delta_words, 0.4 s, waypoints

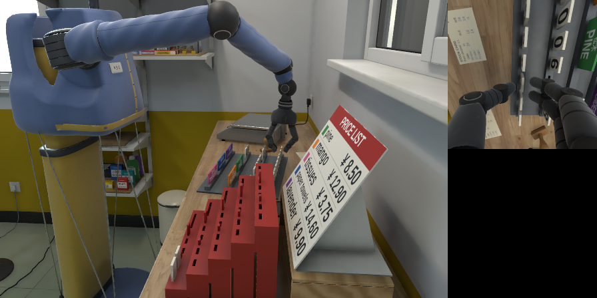R 246 488 1566, -7 100 1, -97 -7 23, 26, tips 0 -25 176, 15 23 178, -15 23 178. Base. Camera 586, 0 30 95, 100 1 0

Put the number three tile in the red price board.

R left 2 down 6 away 1 tipaway 0 close 6t500504500i500495500m500495500 B500500500
